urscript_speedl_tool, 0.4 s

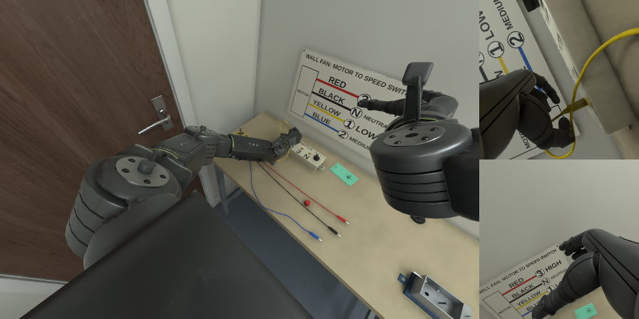R 263 186 272, -1 37 93, 99 -10 5, 81, tips 13 -10 103, 18 89 104, 3 90 105, -11 90 102, -24 88 86. L 224 585 604, 1 33 94, -100 5 -1, 13, tips 14 -21 91, 15 -57 92, 6 -37 59, -8 -34 54, -18 -33 48. Camera 657, 0 79 61, 100 0 0

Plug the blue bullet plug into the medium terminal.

speedl(in_tool([0.000, 0.000, 0.000, 0.00, 0.00, 0.00]), a=5) # right
rq_move(0) # right
set_thumb([0.000, 0.000, 0.000]) # right
set_index([0.000, 0.000, 0.000]) # right
set_middle([0.000, 0.000, 0.000]) # right
set_ring([0.000, 0.000, 0.000]) # right
set_little([0.000, 0.000, 0.000]) # right
speedl(in_tool([-0.033, -0.002, -0.106, -0.11, 0.51, -0.28]), a=5) # left
rq_move(205) # left
set_thumb([0.000, 0.000, 0.000]) # left
set_index([0.000, 0.000, 0.000]) # left
set_middle([0.000, 0.001, 0.003]) # left
set_ring([0.000, 0.000, 0.000]) # left
set_little([0.000, 0.000, 0.000]) # left
